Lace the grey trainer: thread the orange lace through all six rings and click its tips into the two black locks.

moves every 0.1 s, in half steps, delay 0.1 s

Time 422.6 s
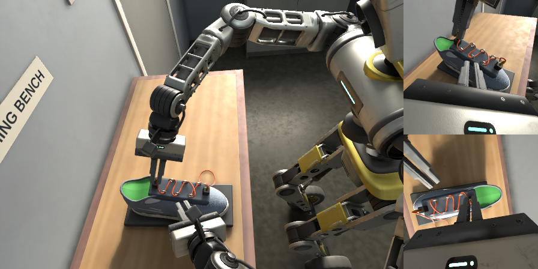C551 R450641325469586459406468504005e508588407 L466646311455544578589529534009e555638242

R504490505 L508476480
R510480511 L507476478
R518474521496498499500 L506476481
R526476531490496501500 L506478485
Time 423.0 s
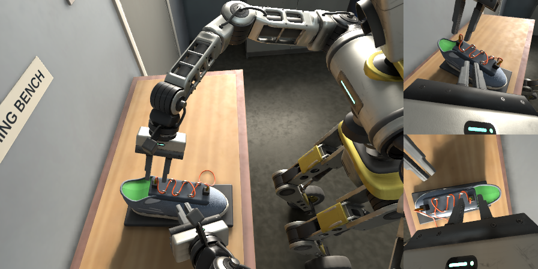C551 R450638326469586459406467505030e508587409 L467641308455544578589529534009e557636240

R533486541484494501500 L505486490
R542498549477492500500 L504492494
R547504550473492501500
R544506548475492500500
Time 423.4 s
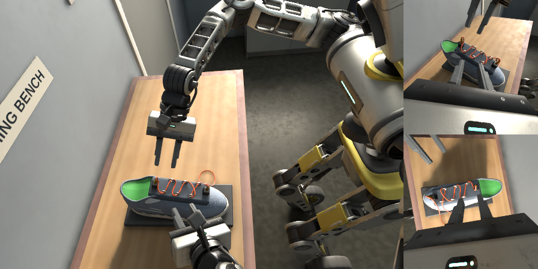C551 R458635335470580448406467504030e510585426 L468638305455544578589530534030e558634239

R535506535481492500500 L499500498
R522504522487494500500
R510502509
hold
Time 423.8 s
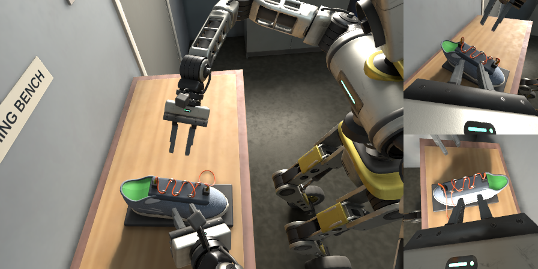C551 R465636342472571435406467505030e513590443 L468638305455544578589529534030e558634239

hold
hold
hold
hold
